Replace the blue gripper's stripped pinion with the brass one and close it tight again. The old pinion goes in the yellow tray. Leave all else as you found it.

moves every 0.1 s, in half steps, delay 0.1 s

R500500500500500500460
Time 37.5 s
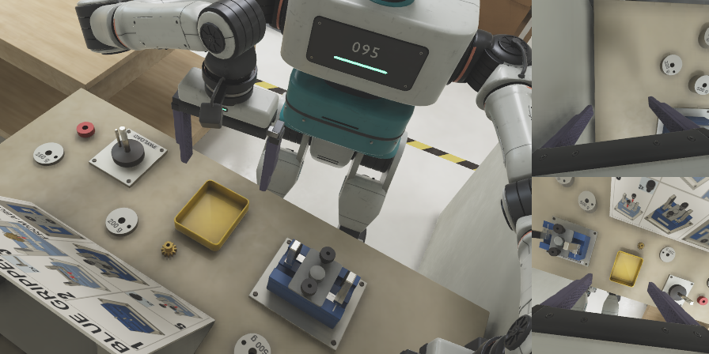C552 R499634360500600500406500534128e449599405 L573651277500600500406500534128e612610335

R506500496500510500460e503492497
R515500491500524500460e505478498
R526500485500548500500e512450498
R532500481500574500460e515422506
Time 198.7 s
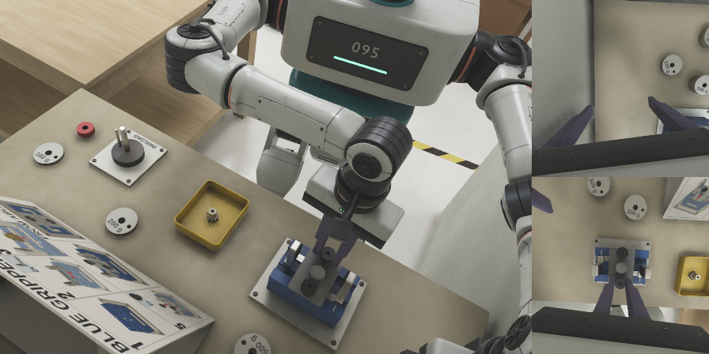C552 R544652334500600500432500573024e486593381 L573651277500600500406500534128e612611335

R500500500500604500500
R500500500500604500500
R500500500500606500500
R500500500500606500500
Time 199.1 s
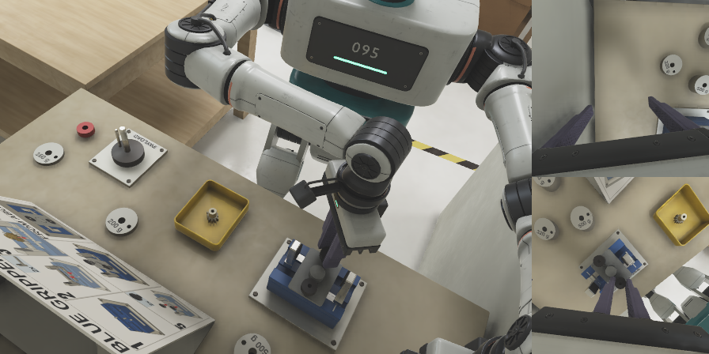C552 R544652334500600500504500600024e486591381 L573651277500600500406500534128e612611335

R500500500500604500500
R500500500500604500500
R500500500500606500500
R500500500500606500500
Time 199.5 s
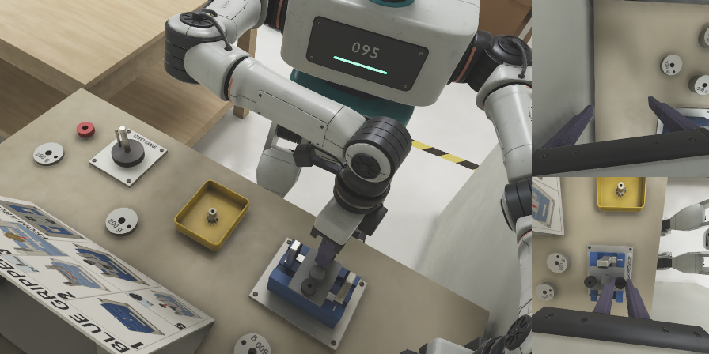C552 R544653334500600500575500567024e486590381 L573651277500600500406500534128e612611335

R500500500500604500500
R500500500500604500500
R500500500500604500500
R500500500500604500500e502480505
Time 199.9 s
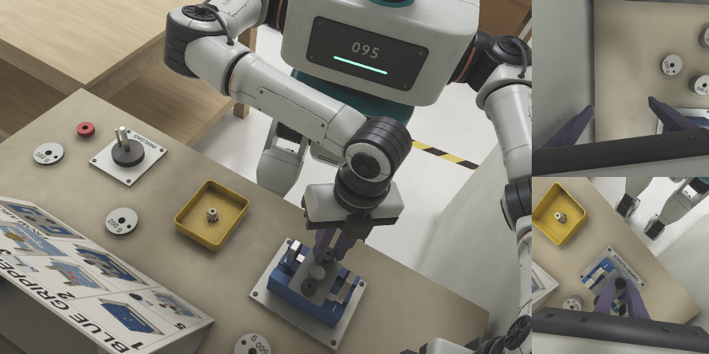C552 R544653334500600500600500493024e486587382 L573651277500600500406500534128e612611335

R500500500500600500500
R500500500500596500500
R500500500500594500500
R500500500500594500500
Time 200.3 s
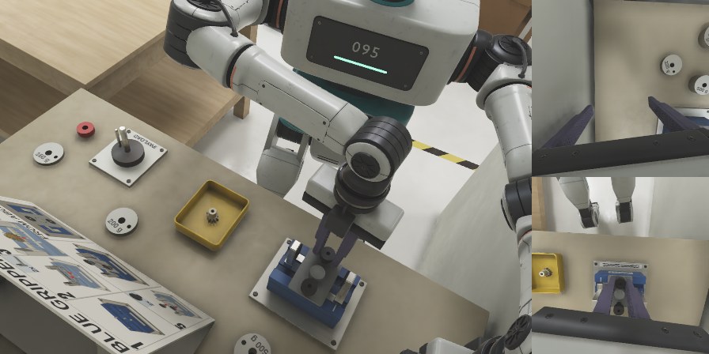C552 R544653334500600500569500428025e487584383 L573651277500600500406500534128e612611335

R500500500500594500504
R500500500500586500500
R498500499500554500500
R500500500
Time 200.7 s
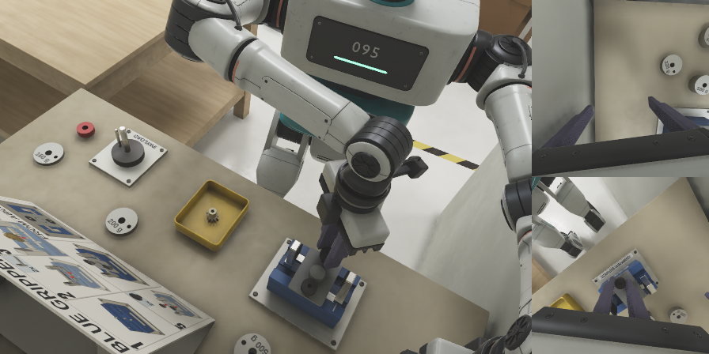C552 R544653334500600500511500401025e488581383 L573651277500600500406500534128e612611335

hold
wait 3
R500500500500502500515
R500500500500502500514
hold
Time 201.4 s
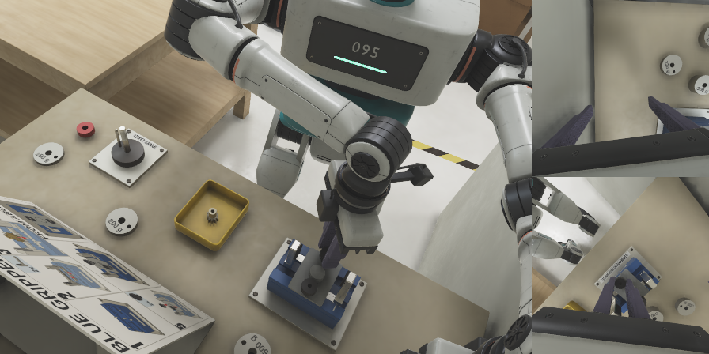C552 R544653334500600500509500400027e488581383 L573651277500600500406500534128e612610335

hold
R500494500
R500482500
R499460502500498500500
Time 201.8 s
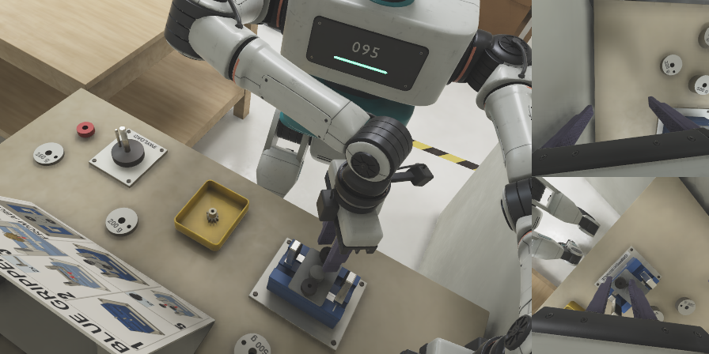C552 R544651334500600500508500400039e488580384 L573651277500600500406500534128e612610335

R498438504500494500500
R497420512500486500540
R494410524500478500540
R489412541500472500540
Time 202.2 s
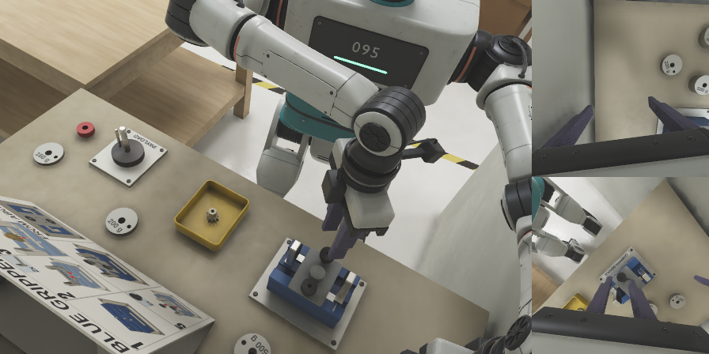C552 R543634336500600499518499402039e487573387 L573651277500600500406500534128e612610335

R484426560500468500540
R480446574502468501540
R478470578502470501540
R481486566502474501532
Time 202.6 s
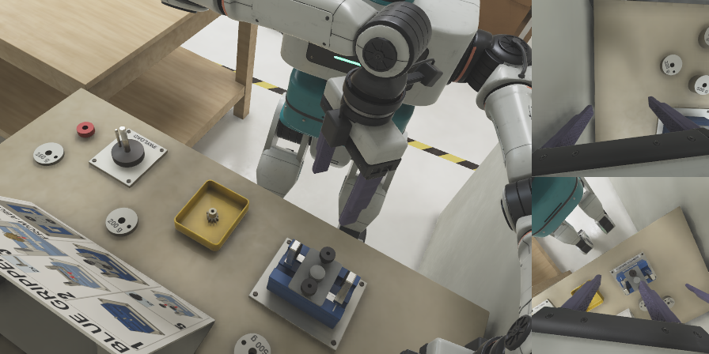C552 R539622349500600499539499408106e478567394 L573651277500600500406500534128e612610335

R488496545502482501500
R494500526503490499500
hold
hold
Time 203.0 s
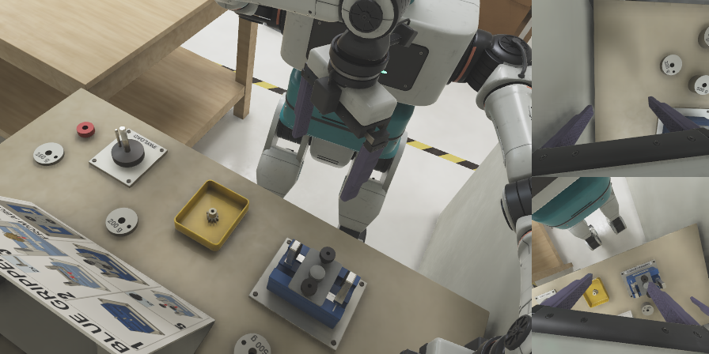C552 R537621358500600499549499413128e474567397 L573651277500600500406500534128e612610335

hold
hold
hold
hold
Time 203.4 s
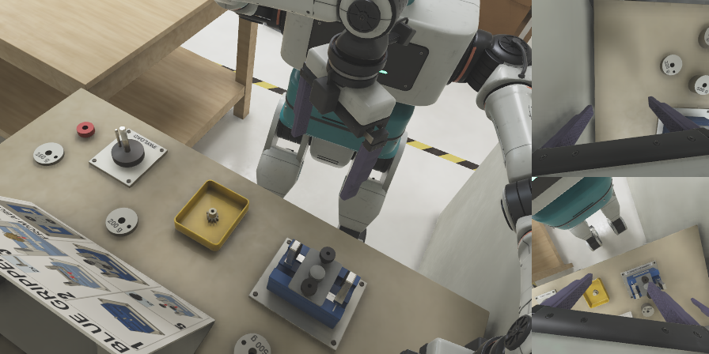C552 R537621358500600500549500413128e474567397 L573651277500600500406500534128e612610335

hold
hold
hold
hold
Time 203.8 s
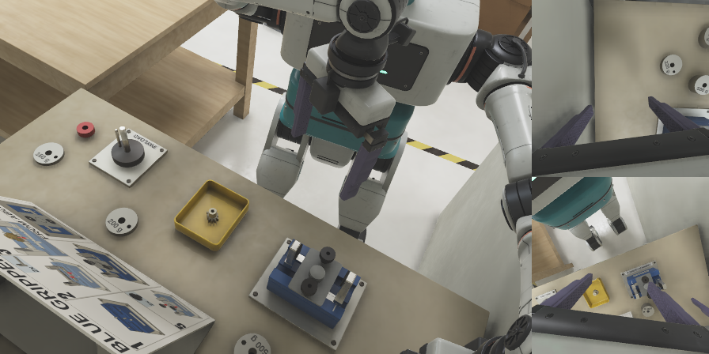C552 R537621358500600500549500413128e474567397 L573651277500600500406500534128e612610335

hold
